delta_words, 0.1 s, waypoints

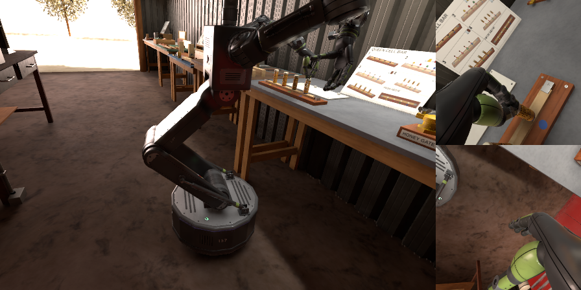R 367 121 829, -82 47 -33, 55 81 -20, 96, tips 15 -12 123, 21 106 124, 4 106 125, -13 107 122, -28 104 102. L 476 191 1202, 7 100 0, -99 7 10, 0, tips 14 -39 125, 24 -48 125, 7 -49 124, -10 -40 63, -21 -39 57. Base. Camera 1132, 2 45 89, 100 -5 0

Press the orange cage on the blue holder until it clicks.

R right 1 tipaway 0 L left 3 down 19 away 1 tipleft 1 open 1t502490496i499503499m499503499r499500499l500499499 B501500499
